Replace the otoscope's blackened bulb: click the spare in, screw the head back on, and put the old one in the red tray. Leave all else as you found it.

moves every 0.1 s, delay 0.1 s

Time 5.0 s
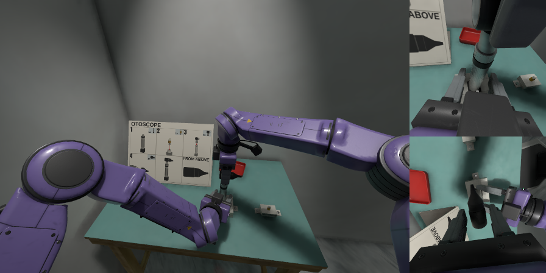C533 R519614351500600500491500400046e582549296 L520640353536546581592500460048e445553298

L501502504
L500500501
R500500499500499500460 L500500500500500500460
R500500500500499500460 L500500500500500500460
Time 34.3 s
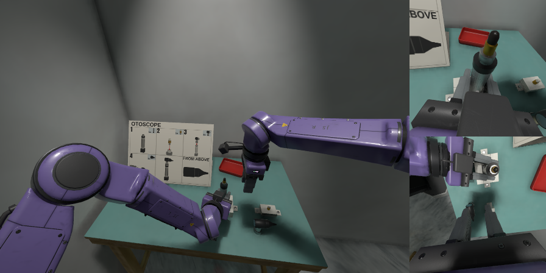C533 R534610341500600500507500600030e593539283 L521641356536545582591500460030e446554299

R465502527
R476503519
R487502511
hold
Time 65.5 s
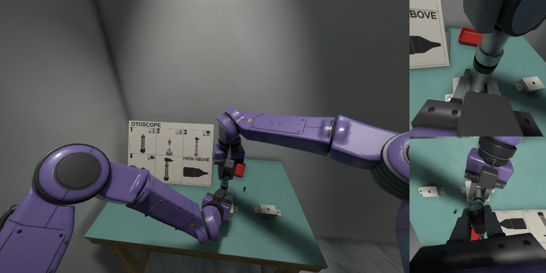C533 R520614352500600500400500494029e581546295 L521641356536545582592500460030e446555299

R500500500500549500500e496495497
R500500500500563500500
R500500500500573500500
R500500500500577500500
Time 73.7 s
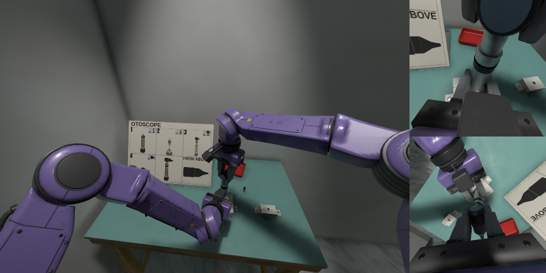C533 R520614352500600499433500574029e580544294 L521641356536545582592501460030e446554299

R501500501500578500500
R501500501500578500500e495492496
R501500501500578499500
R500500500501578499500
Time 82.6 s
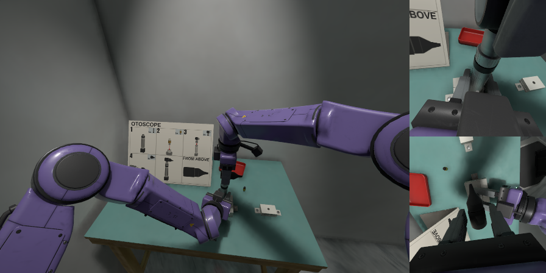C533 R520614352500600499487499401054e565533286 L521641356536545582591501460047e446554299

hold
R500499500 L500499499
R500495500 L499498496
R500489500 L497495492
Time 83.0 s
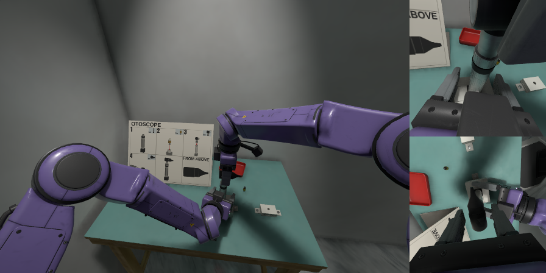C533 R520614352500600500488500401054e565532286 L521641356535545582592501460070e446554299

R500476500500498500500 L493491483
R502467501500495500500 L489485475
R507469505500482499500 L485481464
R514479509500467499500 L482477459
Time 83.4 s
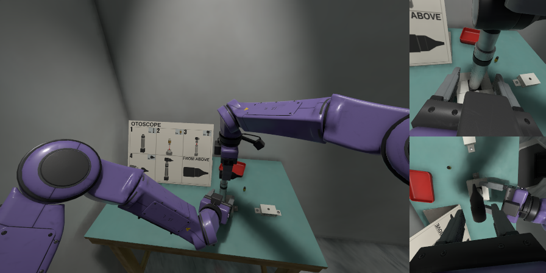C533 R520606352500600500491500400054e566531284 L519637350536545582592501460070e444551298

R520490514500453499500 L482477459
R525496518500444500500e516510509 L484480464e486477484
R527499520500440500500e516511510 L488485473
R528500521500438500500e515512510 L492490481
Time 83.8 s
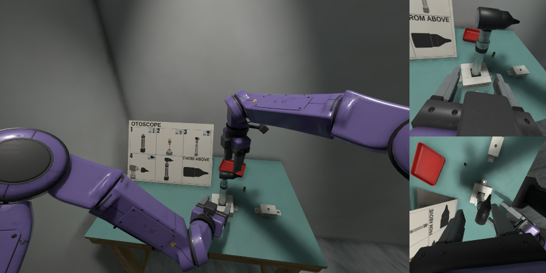C533 R527602357500600500542500409054e570533286 L513630337536545582592500460070e438544293

R527501520501438500500e514513510 L496495490
R527502520501438500500
R525504518501438499500
R524505517501438499500
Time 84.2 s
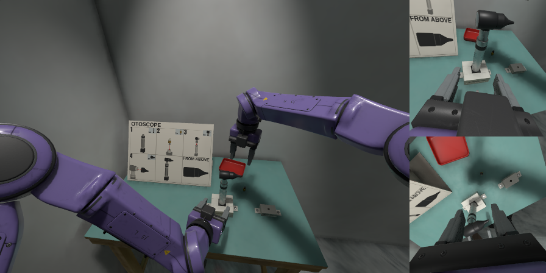C533 R536603363500600500591500459054e575537289 L511628334536545582592501460070e436541291

R521508515501437499500
R519512514500437500476
R519523514500438500500
R519536514500439500500
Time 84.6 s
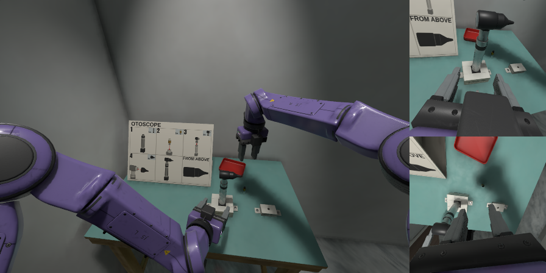C533 R542606368500600500596500529030e578542292 L511628334535545582592501460070e436541291

R515550511501441500500 L500500500
R510560507501444500500e510525513
R504565503501448500500
R501565501501452499500
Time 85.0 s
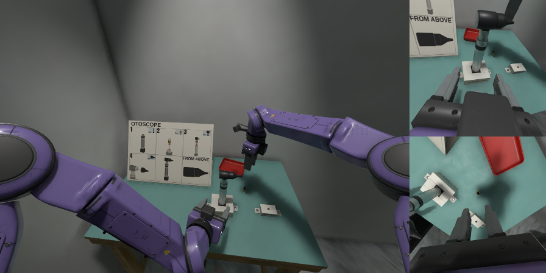C533 R547622372500600499557501582030e582550296 L511628334535545582592501460070e436541291

R500560500501461500500
R500552500500472500500
R500538500500485500500
R500526500
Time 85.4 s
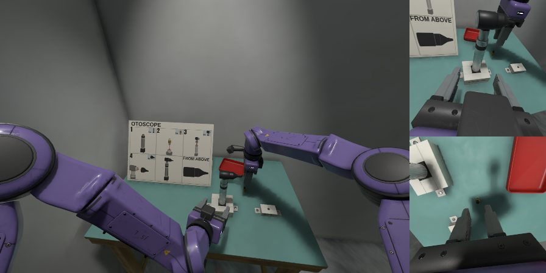C533 R547641372500600499518501598030e584559300 L511628334535545582592501460070e436541291

R500513500501498500500
hold
hold
hold
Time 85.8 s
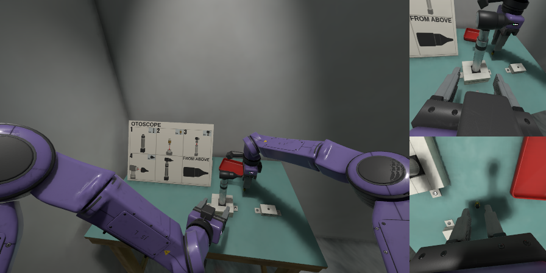C533 R547646372500600500514500599030e584562302 L511628334535545582592501460070e436541291

R500505500500500500494
R500510500
R500518499
R500522499
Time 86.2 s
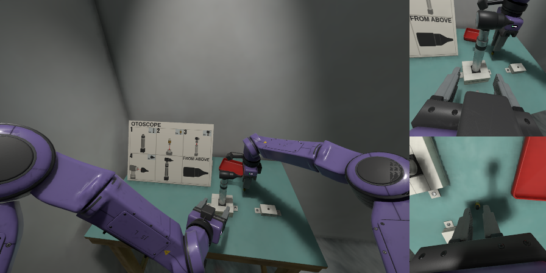C533 R547648372500600500514500599024e584563302 L511628334535545582592501460070e436541291

R500522499
R499518500
R499512500
hold
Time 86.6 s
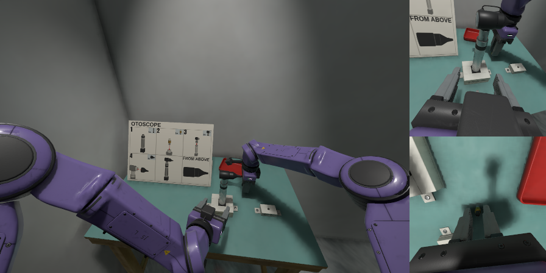C533 R547655372500600500514500599024e584566303 L511628334535545582592501460070e436541291

hold
R500500500500501500476
hold
hold
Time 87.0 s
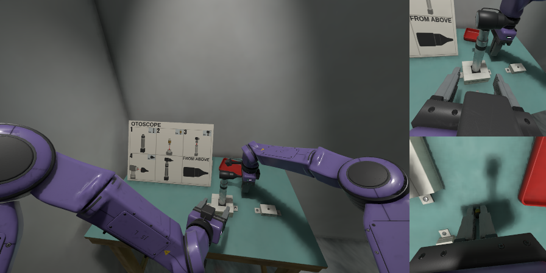C533 R547656372500600500515500599010e583567304 L511628334535545582592501460070e436541291

hold
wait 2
R500495500
R500489500
R500477504
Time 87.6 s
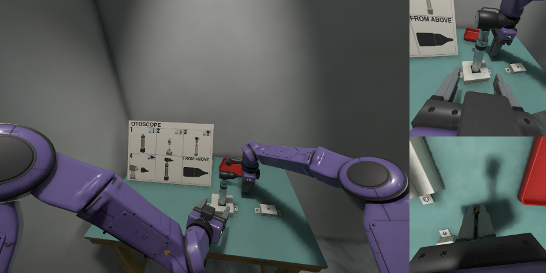C533 R547655372500600500515500599010e583567303 L511628334535545582592501460070e436541291

R499467510501500501500
R496465528508500509500
R492470547516499518500
R491479563522500524500
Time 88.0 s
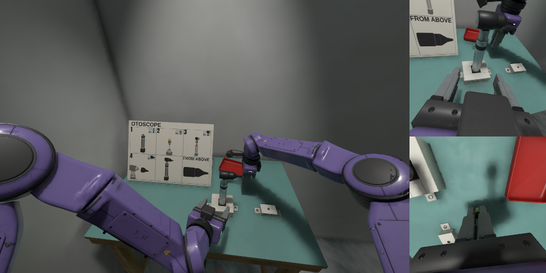C533 R546646377495600504515497599010e584564303 L511628334535545582592501460070e436541291

R491488569524500526500
R493496566523501524500
R494501558520501521500
R496503543516501515500
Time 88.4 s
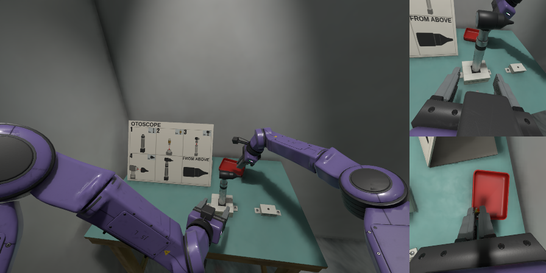C533 R543642398468591527518477596011e586573304 L511628334535545582592501460070e436541291

R498503529511501510500
R500502516507500506500
hold
hold
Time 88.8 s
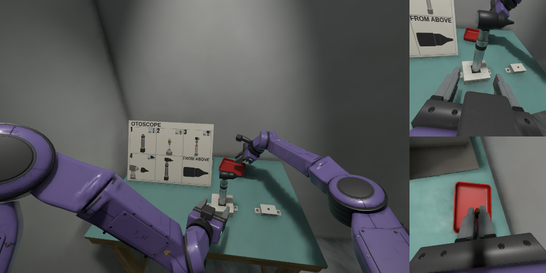C533 R542642408458582538522469592011e584582306 L511628334535545582592501460070e436541291

hold
hold
R499504499
R499509499
R500517498
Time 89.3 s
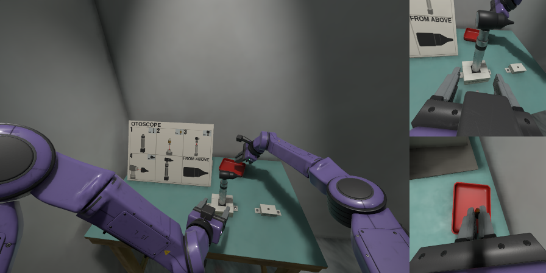C533 R542643408457582539522468592011e584583306 L511628334535545582592501460070e436541291

R500523498
R500524498
R500521498
R500515499
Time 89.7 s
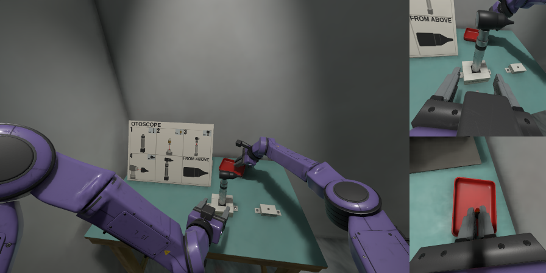C533 R542650407457582538522468592011e584586306 L511628334535545582592501460070e436541291

R500511499500500500513
R500507499
hold
hold
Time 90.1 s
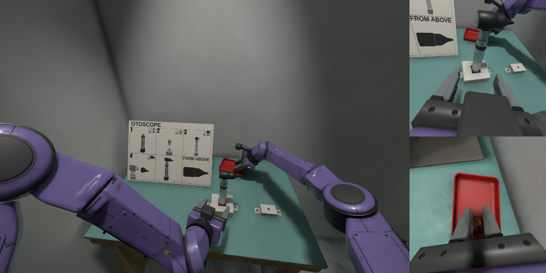C533 R542654407457582538522468592024e583588306 L511628334535545582592501460070e436541291

R500500500
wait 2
R500495500
R500490499
R502478498e507482498 Le501500500
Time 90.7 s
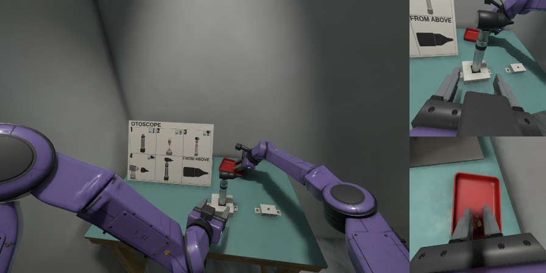C533 R542654407457582538522468592024e583588306 L511628334535545582592501460070e436541291

R503468495500500500526
R507457488
R509453480
R511456474
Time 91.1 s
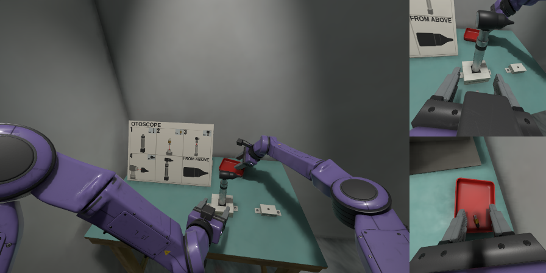C533 R543645405457582539522468592050e587582305 L511628334535545582592501460070e436541291

R510463473
R508473478
R505482485
R503490492
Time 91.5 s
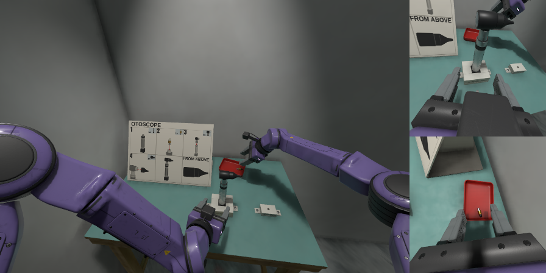C533 R546632398458582539522468592050e598572298 L511628334536545582592501460070e436541291

R501496496
hold
hold
hold
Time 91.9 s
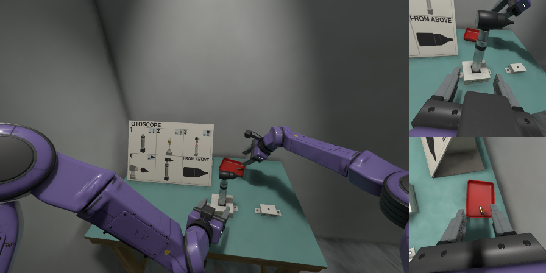C533 R547630395458582539522468592050e600570297 L511628334535545582592501460070e436541291

hold
hold
hold
hold
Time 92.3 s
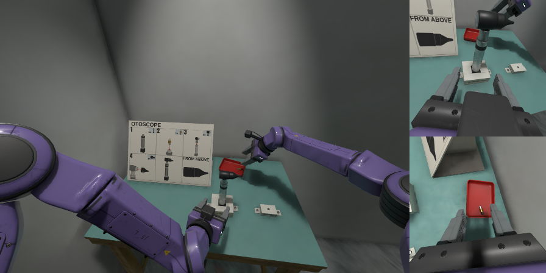C533 R547630395458582538522468592050e600570297 L511628334535545582592501460070e436541291

hold
hold
hold
hold
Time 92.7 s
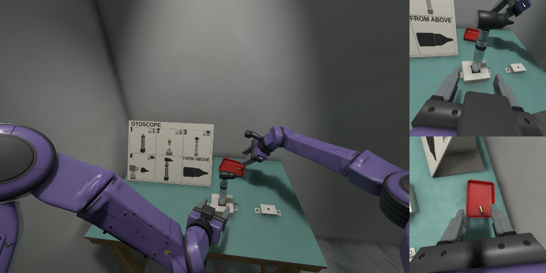C533 R547630395458582538522468592050e600570297 L511628334535545582592501460070e436541291

done
